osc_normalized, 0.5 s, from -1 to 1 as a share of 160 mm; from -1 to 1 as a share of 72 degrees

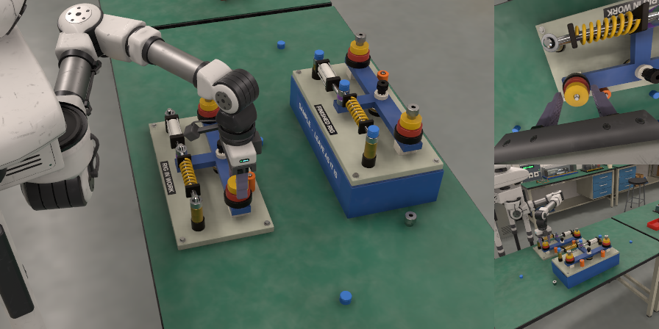R 575 -7 903, 0 0 -100, 26 97 0, 54. Base. Camera 118 -864 1837, 36 65 -67, 87 -49 -1

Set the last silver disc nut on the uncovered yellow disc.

[0.026, -0.040, 0.133, 0.012, 0.001, 0.040, 0.02, 0.000, 0.000, 0.000]
